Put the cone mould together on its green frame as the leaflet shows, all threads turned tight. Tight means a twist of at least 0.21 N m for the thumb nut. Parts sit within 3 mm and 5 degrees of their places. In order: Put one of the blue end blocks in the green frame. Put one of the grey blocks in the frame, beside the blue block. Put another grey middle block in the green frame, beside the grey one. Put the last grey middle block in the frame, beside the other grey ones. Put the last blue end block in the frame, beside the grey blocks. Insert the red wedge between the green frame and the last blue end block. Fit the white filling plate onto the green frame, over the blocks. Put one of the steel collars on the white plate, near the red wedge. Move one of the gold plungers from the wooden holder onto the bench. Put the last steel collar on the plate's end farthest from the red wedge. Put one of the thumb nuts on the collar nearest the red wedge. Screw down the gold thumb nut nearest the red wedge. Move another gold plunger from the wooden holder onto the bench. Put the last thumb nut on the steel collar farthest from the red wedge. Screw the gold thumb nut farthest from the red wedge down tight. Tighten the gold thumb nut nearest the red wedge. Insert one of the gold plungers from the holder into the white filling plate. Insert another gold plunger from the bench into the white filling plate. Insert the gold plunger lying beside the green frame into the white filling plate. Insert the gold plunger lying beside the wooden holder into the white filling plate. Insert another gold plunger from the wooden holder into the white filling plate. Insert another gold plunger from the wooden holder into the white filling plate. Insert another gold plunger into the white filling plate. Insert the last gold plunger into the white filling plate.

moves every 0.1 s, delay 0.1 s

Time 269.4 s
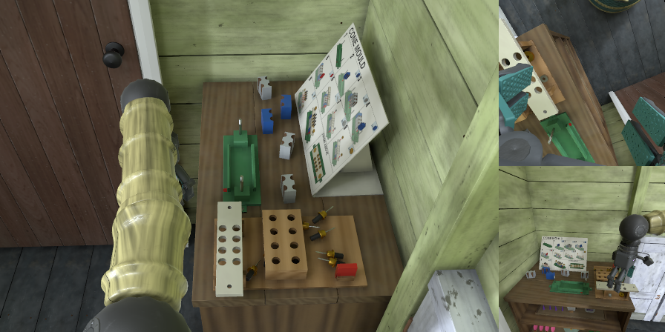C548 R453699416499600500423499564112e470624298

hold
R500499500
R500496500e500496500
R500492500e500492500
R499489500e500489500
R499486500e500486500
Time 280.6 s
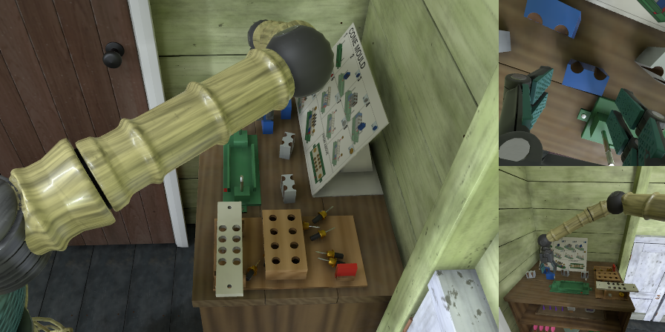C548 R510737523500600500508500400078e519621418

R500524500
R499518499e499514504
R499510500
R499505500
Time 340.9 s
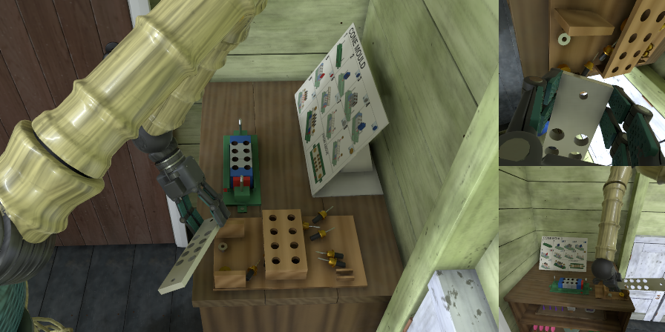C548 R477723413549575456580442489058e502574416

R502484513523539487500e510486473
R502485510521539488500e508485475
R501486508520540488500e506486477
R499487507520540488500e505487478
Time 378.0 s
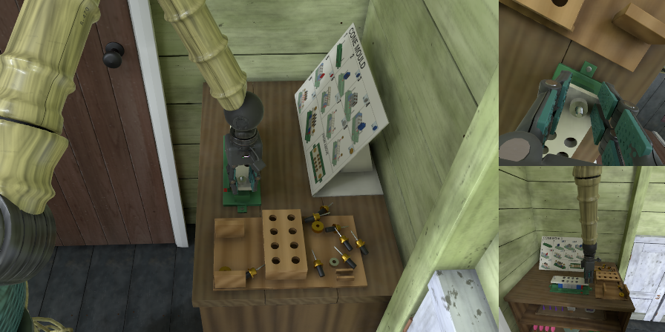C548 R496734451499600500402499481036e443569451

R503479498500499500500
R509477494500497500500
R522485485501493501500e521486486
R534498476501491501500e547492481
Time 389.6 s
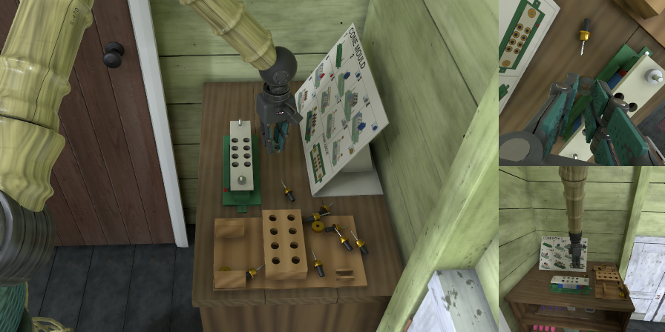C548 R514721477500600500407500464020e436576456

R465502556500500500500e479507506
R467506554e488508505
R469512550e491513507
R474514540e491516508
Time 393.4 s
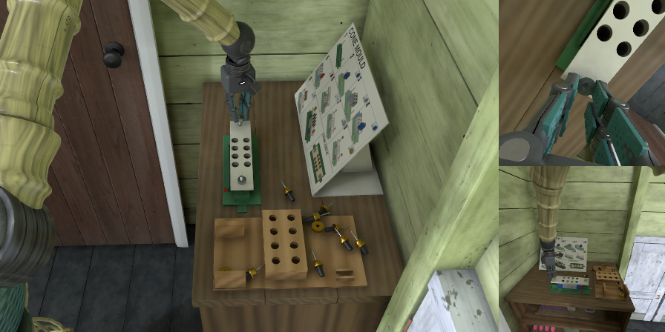C548 R493728511500600501406500465020e426585462

hold
R498503501
R498505501
R499507501
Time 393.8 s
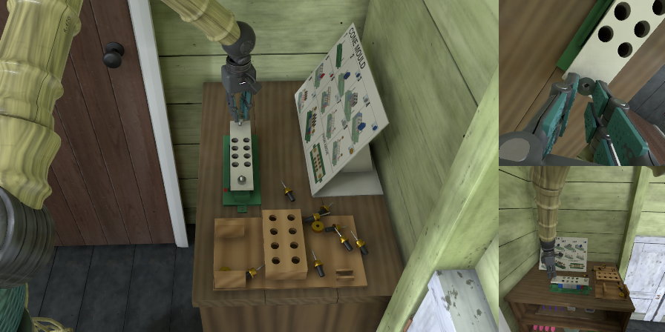C548 R493728511500600500406500465020e425585462

R500500500500500500500
R499500500
hold
hold
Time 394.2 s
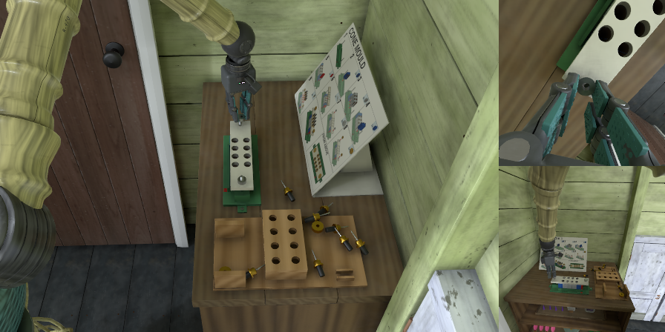C548 R493728511500600500406500465020e425585462

hold
hold
hold
R499501501
R499502501
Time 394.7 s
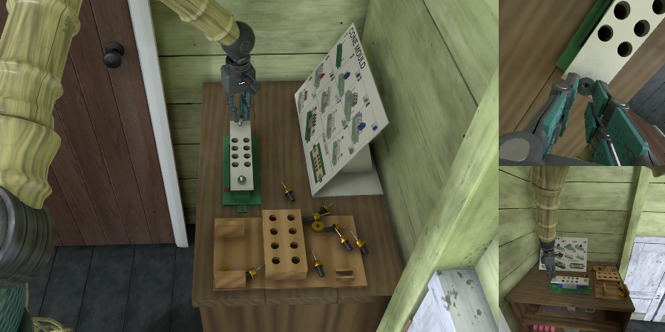C548 R493728511500600500406500465020e425585462

R499503500
hold
hold
R500503500
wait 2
R499503499
hold
R499503500
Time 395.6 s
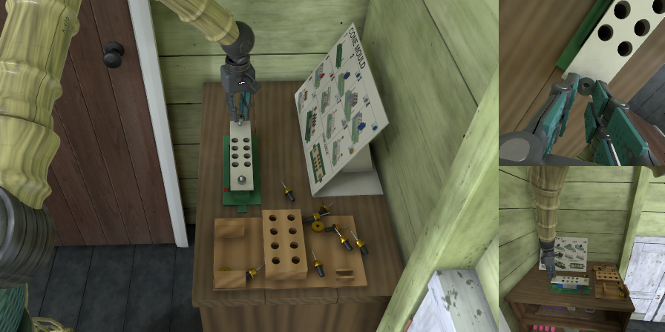C548 R493728511501600500406501465020e424586462

R498503501
hold
R501502500
R502500500
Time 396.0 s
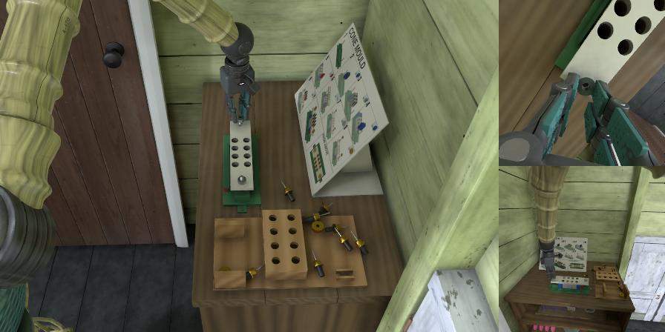C548 R492729512500600500406500465020e424586462

R501501500
R500502500
R500503500
R500503500
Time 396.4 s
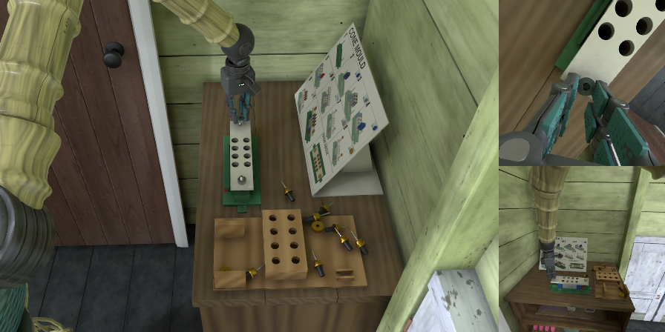C548 R493730512500600500406500465020e425587463

R500503500
R500503500
R500504500
R500504500
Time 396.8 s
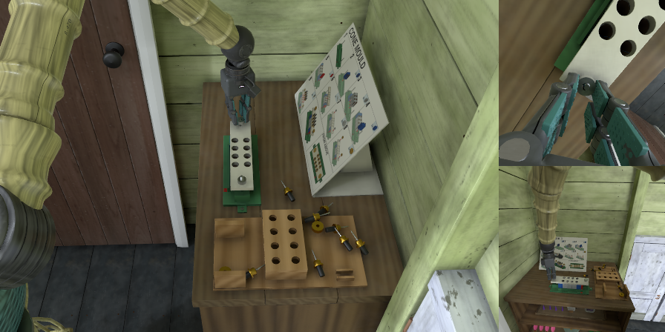C548 R493732512500600500406500465020e425588463

R500503500
R500503500
R500503499
R500503499500500501500
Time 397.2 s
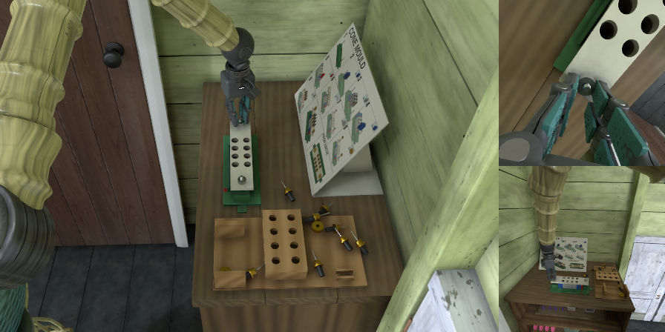C548 R493733512500600500406500465020e425589463

R500504499
hold
R499504500
hold
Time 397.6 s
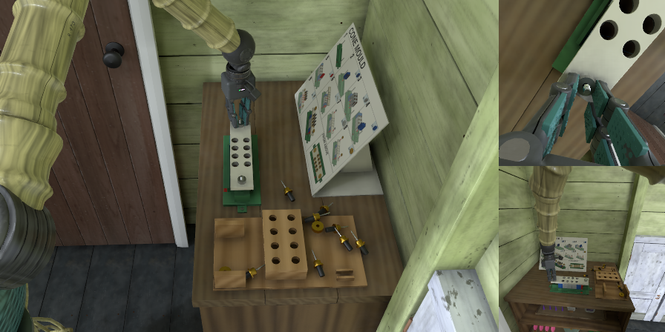C548 R493734511499600500406499465020e426589463

R499502500
hold
R500503500
R500503500
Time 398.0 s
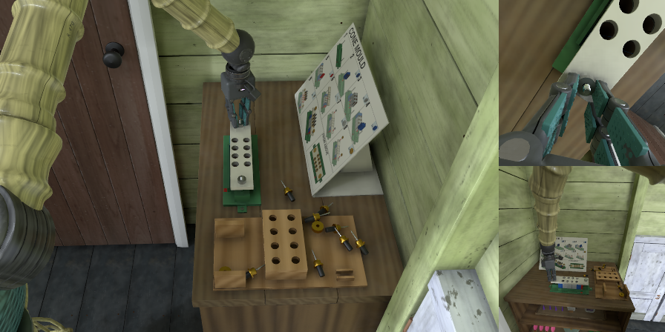C548 R492734511500600500406500465020e426589464

R499503500500500500500
R499503500500500499500
hold
R500503500499501500500
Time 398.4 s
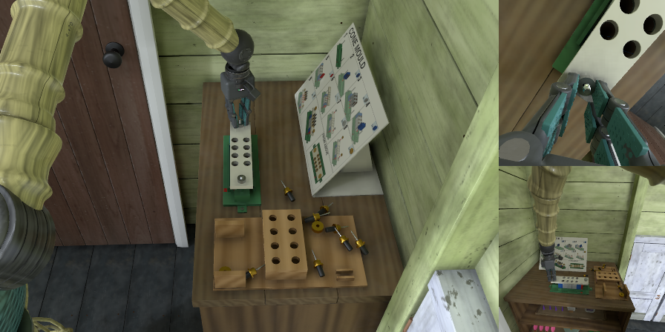C548 R492734512501600499406500465020e425590464

R500500500500500500500
hold
hold
hold
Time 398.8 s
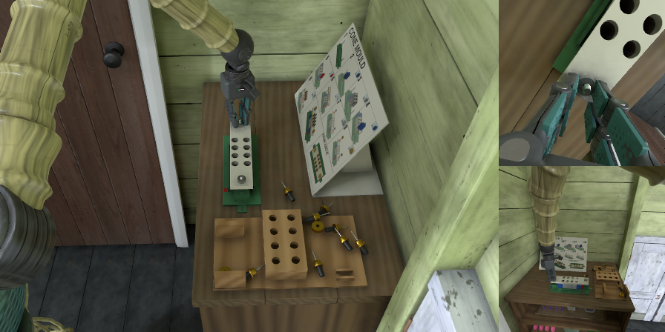C548 R492734512500600499406500465020e425590464

hold
R500501500500500500516
hold
hold
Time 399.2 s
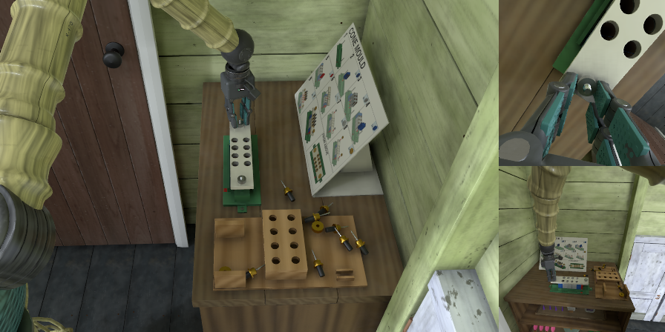C548 R493734512500600499406500465033e425590464

hold
R499500500
R499494500
R500485500
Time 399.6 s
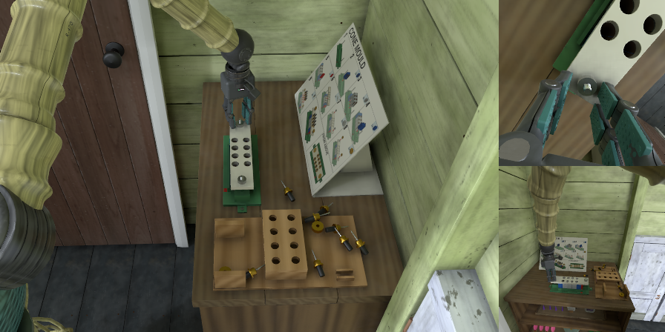C548 R492734512500600499406500465036e425590464

R500477495
R500475487e495478491
R500481470e500472488
R500489451e506469485
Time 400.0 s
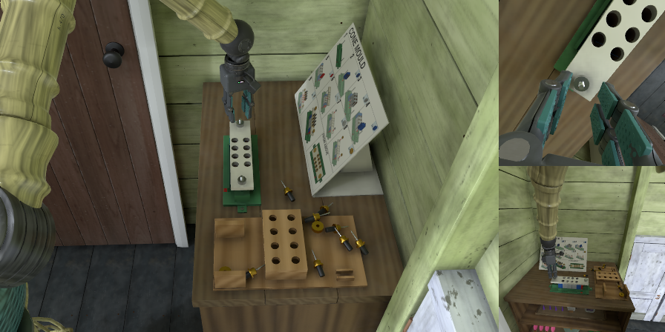C548 R493725508501600500407501464036e423584461

R499494439e512467482
R498496434e517467480
R498497433e522468479
R498497433e527470477
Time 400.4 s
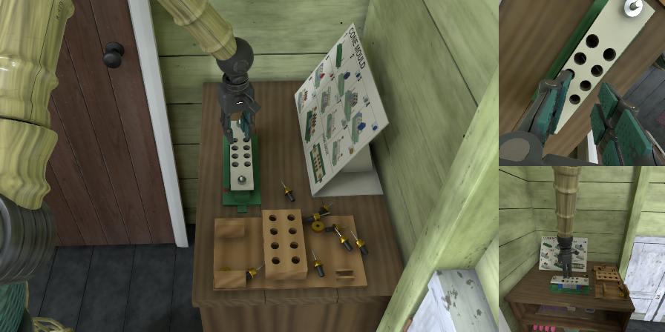C548 R492723481501600500406501465036e427569454

R498497432e532470474
R497497432
R497498433500499501500
R497501434e555478462
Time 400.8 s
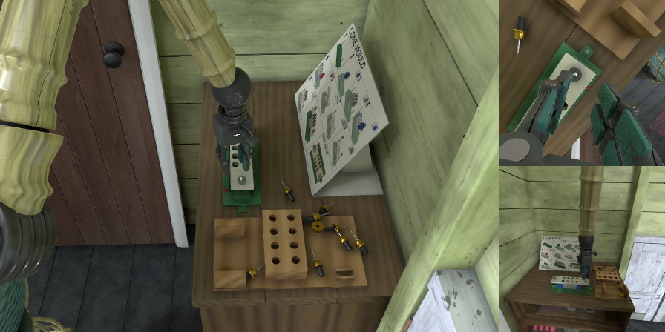C548 R490722452501600500406501465036e441556442

R497505438e557486462
R497509444
R497512452
R498516460500500500500
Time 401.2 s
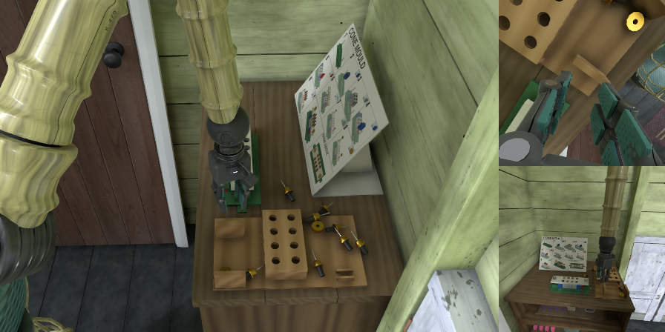C548 R489725427500600500407500464036e467549424

R498520466
R499522470
R499519477
R498514486
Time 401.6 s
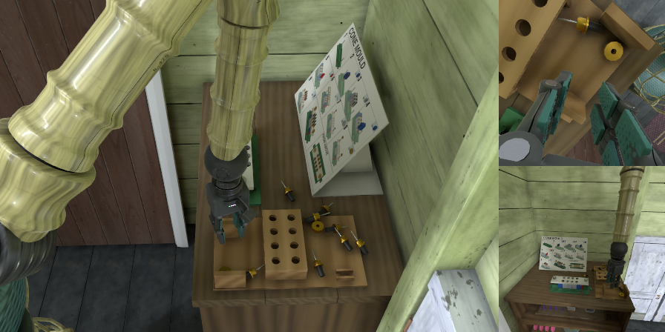C548 R488734412500600500407500464036e495555405

R498507494
hold
R499499500
hold
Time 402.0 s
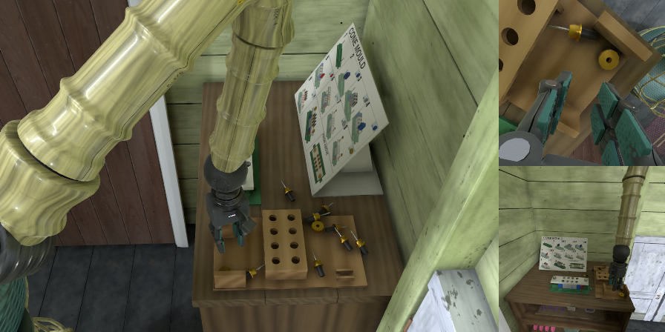C548 R488736410500600500407500464036e503560400

R499501498500500500507
R497505494
R494509487501500500500
R492513480
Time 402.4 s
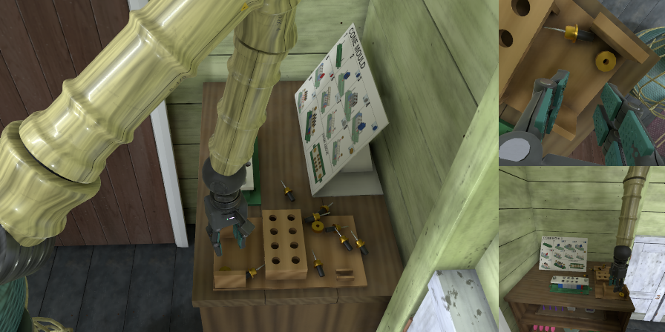C548 R487738408500600500407500464043e505562398

R492517478e534529472
R494523486e528533484
R496524496e522532493
R499519500e514524498
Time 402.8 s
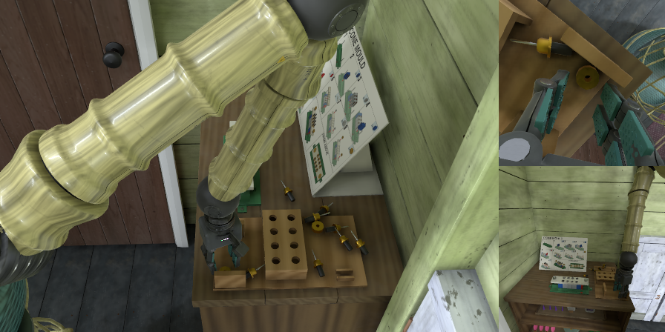C548 R484746401500600500407500464043e519573388

R500511500e508515499
R500505500e504507499
Re501502500
hold
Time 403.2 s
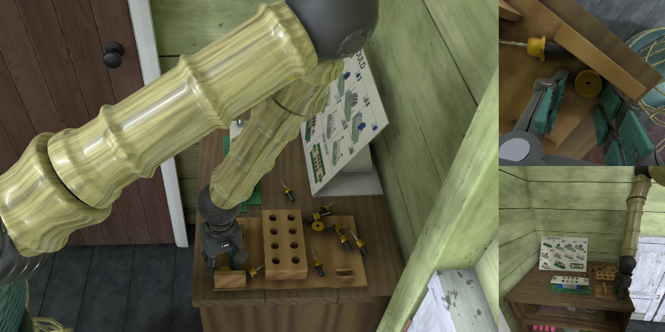C548 R484751401500600500407500464043e523581387

R499499500
R499499499500501500480
hold
R500500500
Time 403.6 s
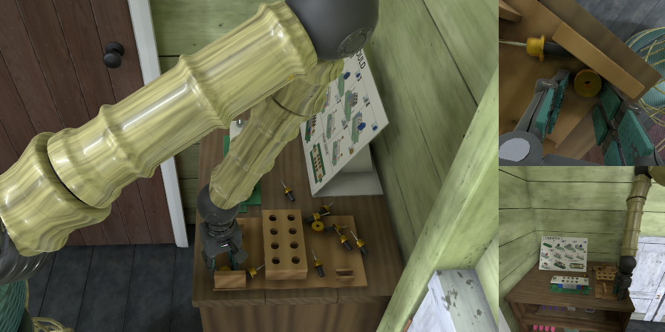C548 R484751401500600500406500465033e523581387

hold
R500497501
R499490500
R500480503500500500490
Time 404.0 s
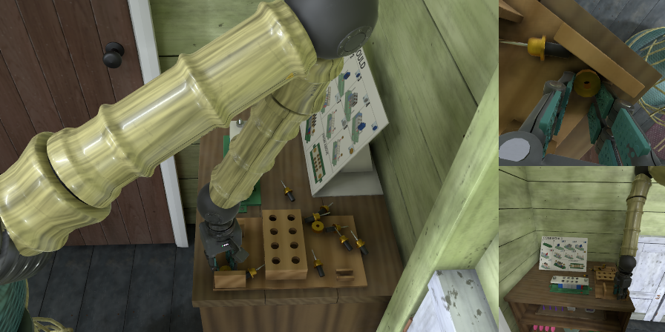C548 R484750401500600500406500465029e523580387

R502468512
R502464520
R503468526
R504475529
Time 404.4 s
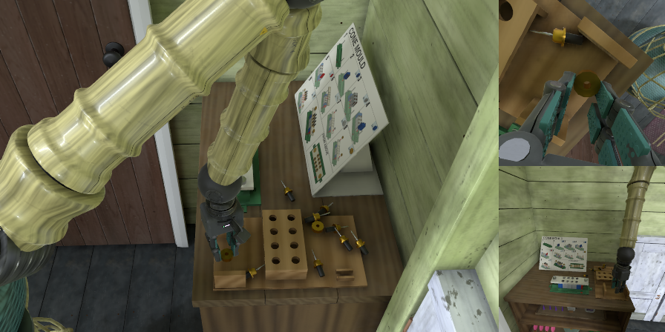C548 R485737407500600501406500465029e512565391

R506478529499499500500
R506479530
R504481532
R504482532e438488539
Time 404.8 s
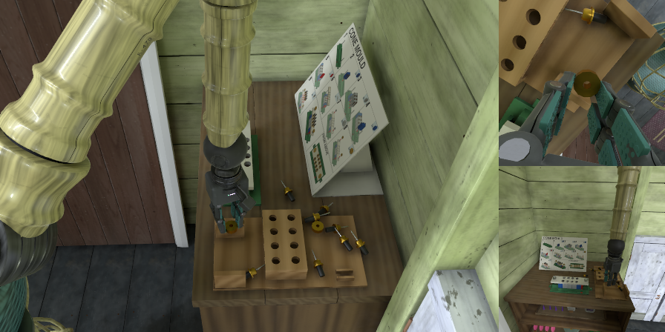C548 R488727420500600500407500464029e486551410

R505483534e445492532
R508487543e443500535
R509491555e440511541
R506502559e452521540
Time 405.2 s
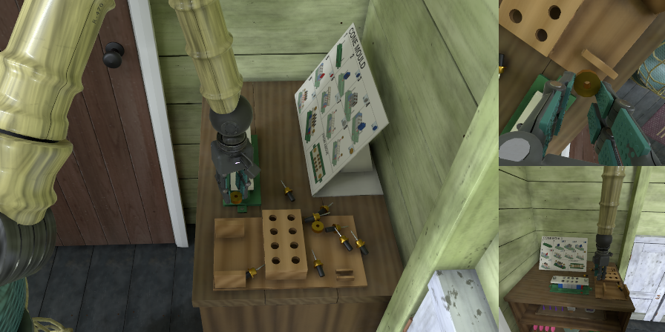C548 R491721437500600500407500464029e460548427

R504513555e470529535
R504518540e488526524
R504515524e499517513
R502508510501501500500e505508505
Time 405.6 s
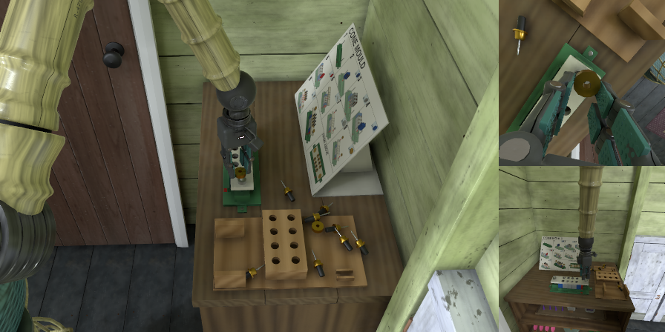C548 R493726458500600500407500464029e443559443

Re504501500
hold
hold
hold
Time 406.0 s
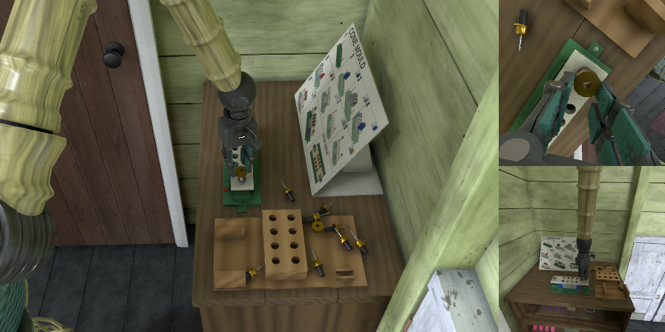C548 R493727459500600500406500465029e444561445

hold
R500500500
R502501500
R502503500500500499500
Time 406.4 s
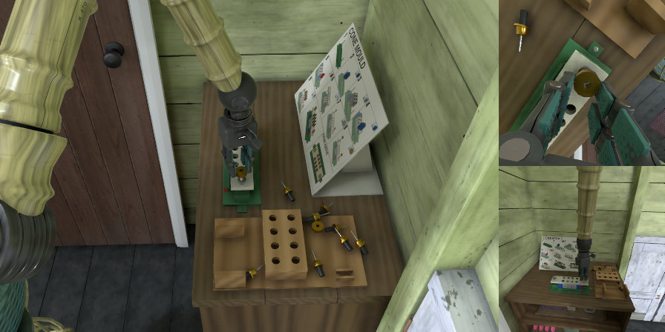C548 R493727459500600500406500465029e445561445

R501504500
R500504499
R500504499
R499499500
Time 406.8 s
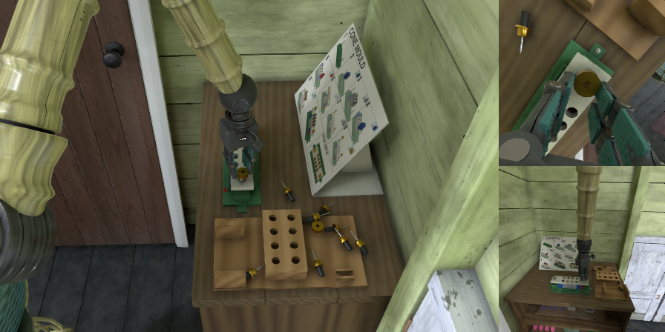C548 R494728459501600500406501465029e445562445

hold
hold
R500500499
hold
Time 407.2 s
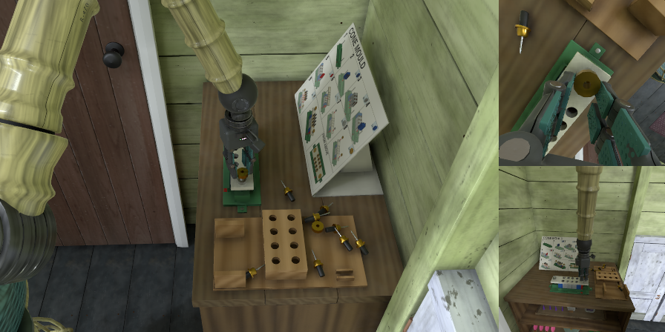C548 R494728459501600500406501465029e445562445

hold
hold
hold
R500500500500499501500
hold
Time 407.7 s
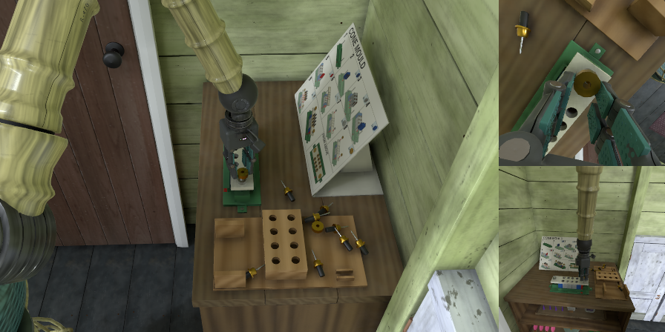C548 R494728459501600500407501464029e445562445

hold
hold
R499500501
hold
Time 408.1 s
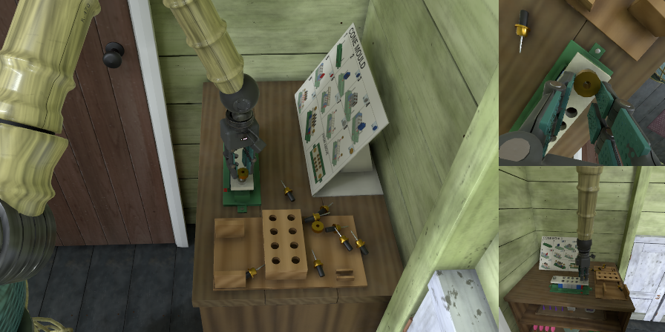C548 R494728459500600500407500464029e446562445

hold
R499500500
R499500499
hold
hold
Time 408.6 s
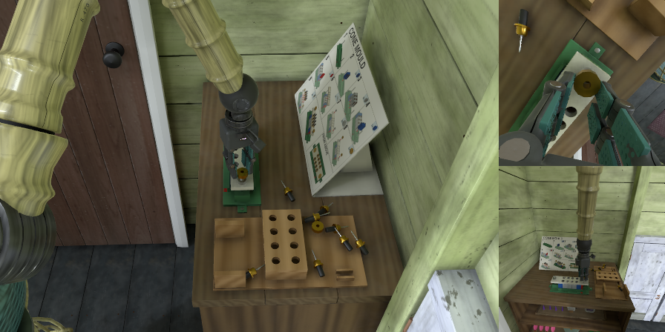C548 R494728459500600500407500464029e445562445

R500500499
hold
R501500500
hold
hold
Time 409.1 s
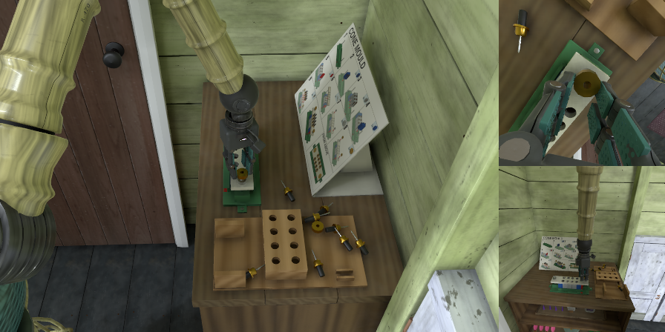C548 R494728459499600500407500464029e446562445

R500501501500500499500
R500503501
R500505501
R501506500
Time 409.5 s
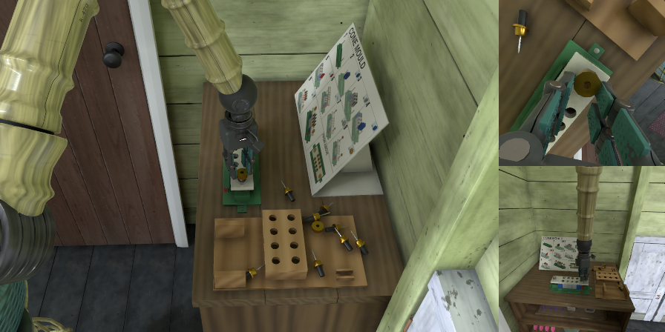C548 R494729459500600500407500464029e445563446

R501504500
R500500500500500500500
hold
hold
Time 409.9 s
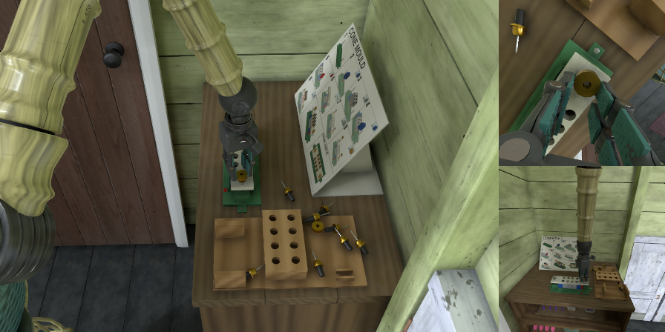C548 R493730459500600500407500464029e446564446

hold
R501500500
hold
R500500500
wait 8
R500500500500500500510
hold
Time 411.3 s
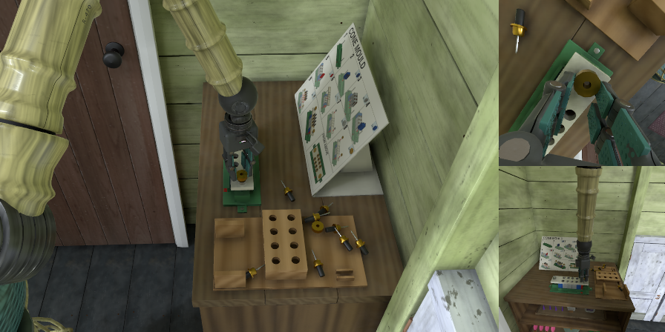C548 R493730459500600500407500464029e446563446

R499501500
R498504500
R501505493
R508503477500499499492
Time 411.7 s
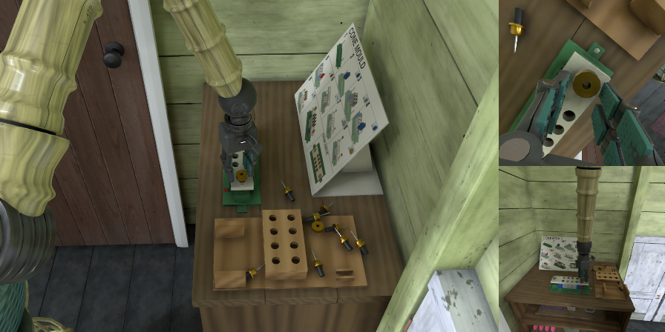C548 R493731459500600500407500464039e446564446

R514501470
R514500482
R507500503e502503501
R497500526e479508514
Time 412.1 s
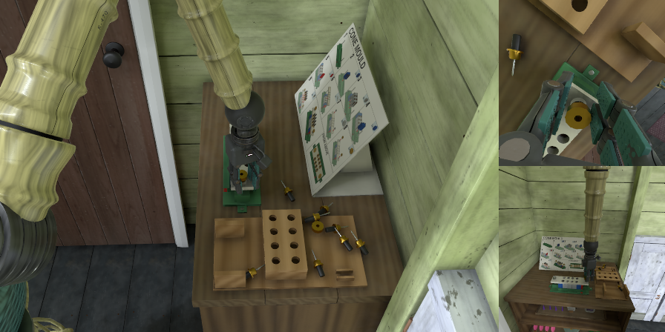C548 R497732450500600500407500463033e456562442

R490500535500501499500e468509518
R490499523
R497499501
R506500476
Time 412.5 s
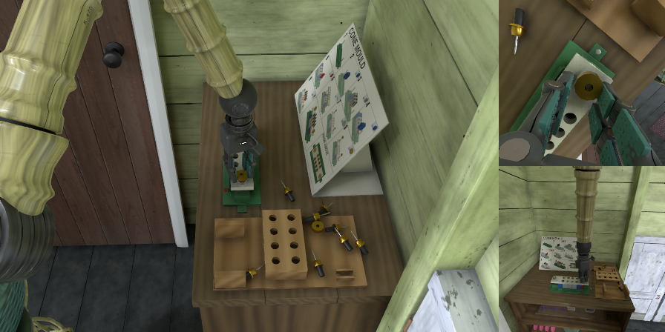C548 R494732459500600500407500464031e447565447

R512500469
R513499483
R507499505
R496500526e479508514
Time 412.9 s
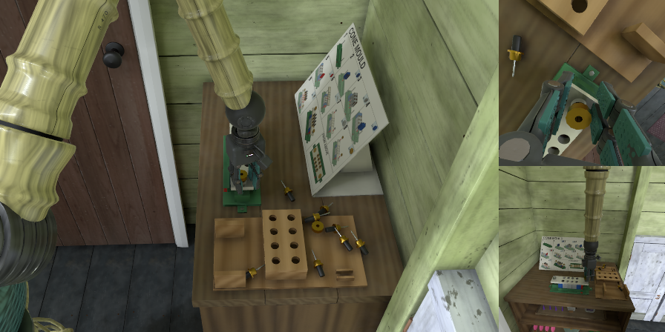C548 R498732450500600500407500464033e456562442

R490500535e470509516
R490500523
R496500501
R506499477
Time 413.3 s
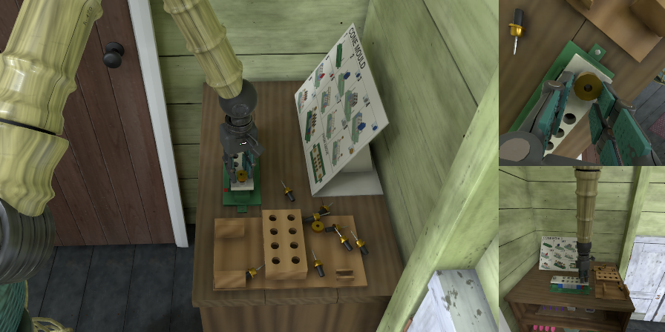C548 R494732459501600500407500464031e447565447

R513499469
R513499482
R507500504e502502502
R496500527e479508514
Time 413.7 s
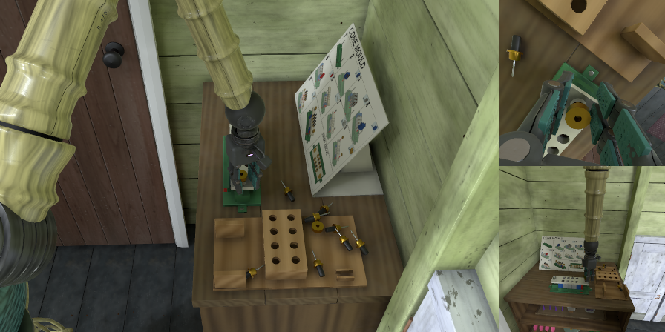C548 R498732450500600500407500464032e456562442

R490500534
R490500523
R496500500
R506499477
